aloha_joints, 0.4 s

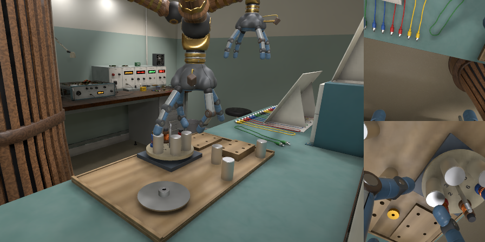R joints 39 87 -124 115 70 -62 -50, 541 -144 129, 0 0 -100, -68 74 0, 44, tips 0 -32 179, 125 0 172, 0 32 179, -125 0 172. L joints 45 72 -74 84 69 -103 145, 777 327 338, 0 0 -100, 37 -93 0, 195, tips 0 110 179, 110 0 179, 0 -110 179, -110 0 179. Torso joints 566. Camera 548 -838 330, -5 96 -26, 100 6 3
[0.788, 1.253, -1.289, 1.457, 1.211, -1.797, 2.533, 1.00, 0.000, 0.110, 0.179, 0.110, 0.000, 0.179, 0.000, -0.110, 0.179, -0.110, 0.000, 0.179, 0.676, 1.510, -2.161, 2.010, 1.224, -1.074, -0.870, 0.23, 0.000, -0.032, 0.179, 0.125, 0.000, 0.172, 0.000, 0.032, 0.179, -0.125, 0.000, 0.172, 0.566]

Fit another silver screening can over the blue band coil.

[0.787, 1.254, -1.289, 1.457, 1.212, -1.798, 2.533, 1.00, 0.000, 0.110, 0.179, 0.110, 0.000, 0.179, 0.000, -0.110, 0.179, -0.110, 0.000, 0.179, 0.733, 1.498, -2.134, 1.918, 1.279, -1.074, -0.727, 0.28, 0.000, -0.036, 0.179, 0.145, 0.000, 0.159, 0.000, 0.037, 0.179, -0.144, 0.000, 0.158, 0.566]
